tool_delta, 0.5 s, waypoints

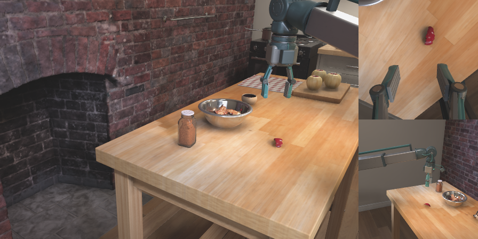R 278 265 888, -1 100 0, 100 1 9, 54. Base. Camera 1340, 1 37 93, 100 -2 0

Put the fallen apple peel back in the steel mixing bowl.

R507530583499501523499
